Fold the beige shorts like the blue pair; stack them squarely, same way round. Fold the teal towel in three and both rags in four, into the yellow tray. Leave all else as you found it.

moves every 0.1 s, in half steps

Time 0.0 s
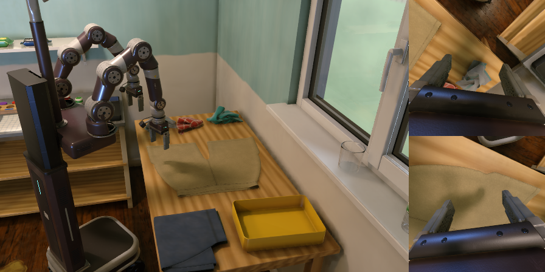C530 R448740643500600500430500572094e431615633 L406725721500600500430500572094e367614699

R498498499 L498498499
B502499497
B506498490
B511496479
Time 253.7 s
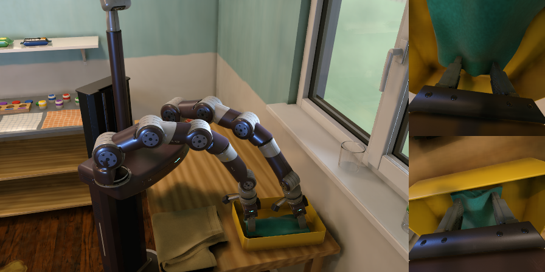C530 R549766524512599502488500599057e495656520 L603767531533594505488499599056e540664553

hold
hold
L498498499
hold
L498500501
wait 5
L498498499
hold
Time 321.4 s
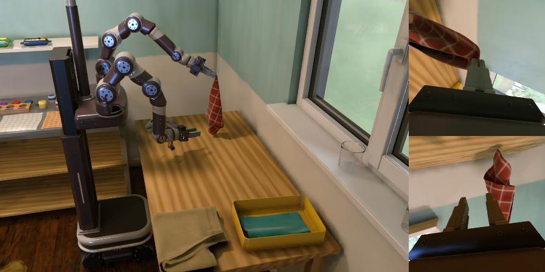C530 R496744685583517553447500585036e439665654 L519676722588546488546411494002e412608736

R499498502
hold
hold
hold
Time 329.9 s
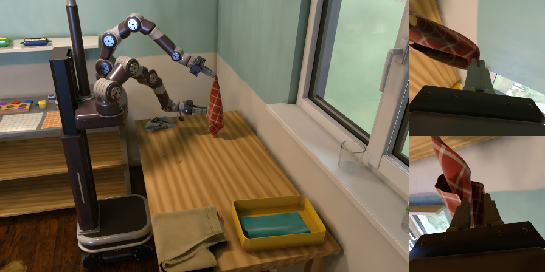C530 R509734735599512497503500600028e427671704 L519676723588546488546411494002e412608736

R499498498500500500500
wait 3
R502498501
R505498503
R510500506
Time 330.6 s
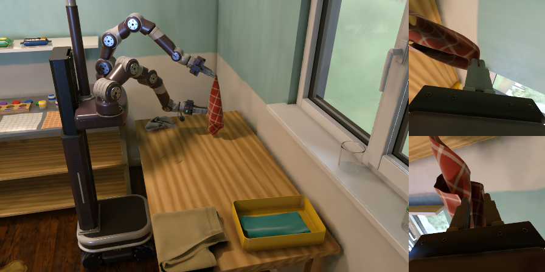C530 R510734736599512497503500600028e428671704 L519676723588546488546411494002e412608736

R516500506
R520502505
R522500504500500500503
R523502502
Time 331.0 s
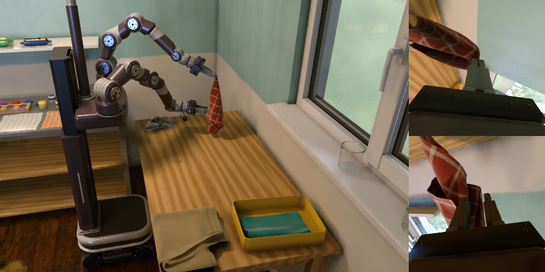C530 R515735737599512497503501600031e430674704 L519676723588546488546411494002e412608736

R525500501500500500495
R522500498
R518500497
R513500496
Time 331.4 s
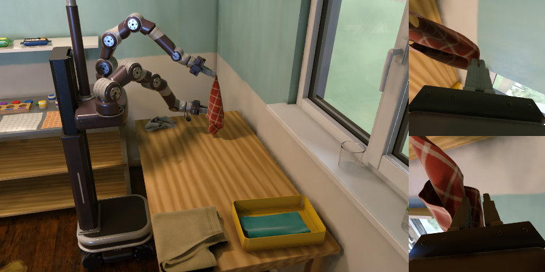C530 R520735737599512496503501600026e432676704 L519676723588546488546411494002e412608736

R509500495
hold
hold
hold
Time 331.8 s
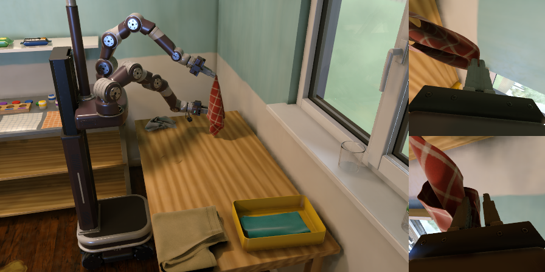C530 R521736737599512497503501600026e433677703 L519676723588546488546411494002e412608736

hold
hold
R499498498
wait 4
R498496499500500500495
hold
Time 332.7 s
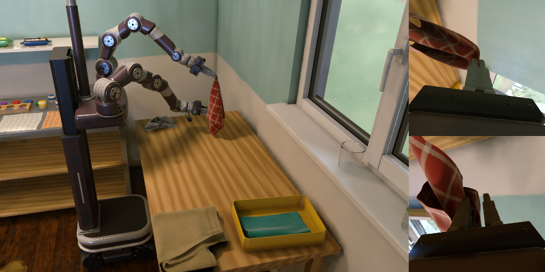C530 R521736737599512497503501600023e433677703 L519676723588546488546411494002e412608736

hold
hold
R499498498502500499494
R499496498
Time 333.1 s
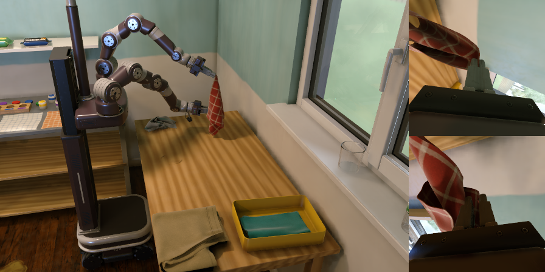C530 R521736737599512497503500600015e433677703 L519676723588546488546411494002e412608736

hold
R498496499
R498498499500500500492
R498498499500500500492
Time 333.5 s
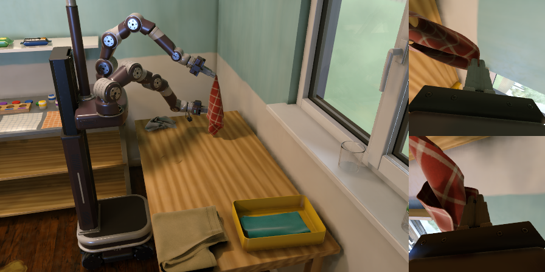C530 R521735737599512497503500600005e433676703 L519676723588546488546411494002e412608736

R498496499500500500505
hold
hold
hold
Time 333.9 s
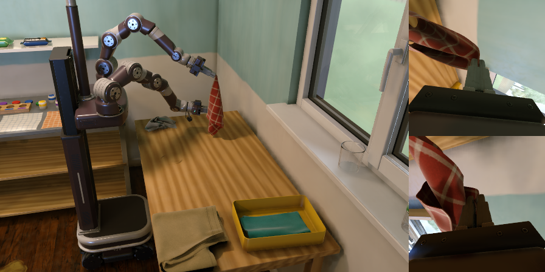C530 R521735737599512497503500600009e433676703 L519676723588546488546411494002e412608736

R499498498500500500491
hold
hold
hold
R498496499
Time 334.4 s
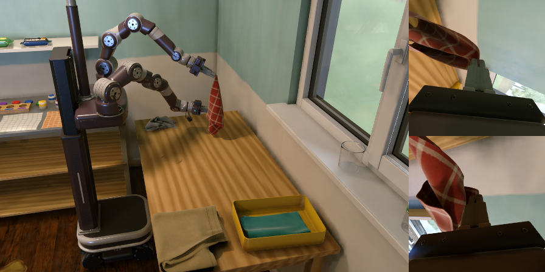C530 R521735736599512497503500600002e433676703 L519676723588546488546411494002e412608736

hold
R495498497500498500500 L498498499498498501500
R488498495498498501500 L499498498494496502500
R482496495498498501500 L499498498488494501500
